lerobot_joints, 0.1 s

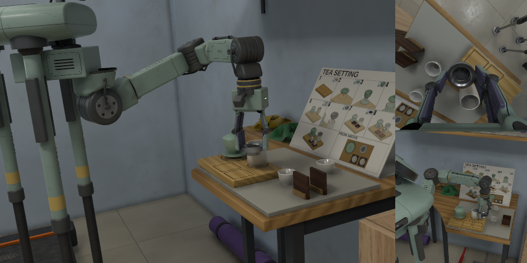R joints -36 108 83 108 -109 -91 -134, 660 -165 124, 0 0 -100, -87 49 0, 59. Torso joints 618. Base. Camera 533 -1288 426, -2 97 -22, 100 0 -9
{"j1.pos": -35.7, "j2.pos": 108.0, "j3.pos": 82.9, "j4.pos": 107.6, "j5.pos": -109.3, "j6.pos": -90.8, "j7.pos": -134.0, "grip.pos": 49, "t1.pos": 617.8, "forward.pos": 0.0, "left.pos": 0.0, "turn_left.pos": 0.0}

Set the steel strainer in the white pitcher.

{"j1.pos": -38.3, "j2.pos": 107.2, "j3.pos": 80.8, "j4.pos": 107.4, "j5.pos": -109.1, "j6.pos": -93.3, "j7.pos": -123.1, "grip.pos": 44, "t1.pos": 617.6, "forward.pos": 0.0, "left.pos": 0.0, "turn_left.pos": 0.0}
